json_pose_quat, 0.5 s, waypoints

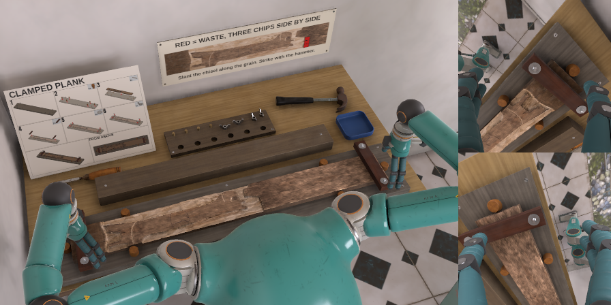R 282 -468 119, 0 0 -100, -96 29 0, 126, tips 0 -73 146, 12 70 147, -12 70 147. L 287 464 115, -1 1 -100, 77 64 0, 126, tips 0 75 145, 12 -74 147, -12 -74 146. Base. Camera -518 304 1376, 61 -20 -77, -30 -95 0
{"right": {"position": [0.282, -0.468, 0.119], "rotation": [0.002, -0.594, 0.804, -0.001], "gripper": 0.126, "thumb": [0.000, -0.073, 0.146], "index": [0.012, 0.070, 0.147], "middle": [-0.012, 0.070, 0.147]}, "left": {"position": [0.287, 0.464, 0.115], "rotation": [0.005, -0.427, -0.904, -0.001], "gripper": 0.126, "thumb": [0.000, 0.075, 0.145], "index": [0.012, -0.074, 0.147], "middle": [-0.012, -0.074, 0.146]}, "base": [0.000, 0.000, 0.000]}

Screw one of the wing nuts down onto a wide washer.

{"right": {"thumb": [0.000, -0.075, 0.146], "index": [0.012, 0.074, 0.146], "middle": [-0.012, 0.074, 0.146]}, "left": {"thumb": [0.000, 0.076, 0.145], "index": [0.012, -0.074, 0.146]}, "base": [0.018, -0.012, -0.001]}
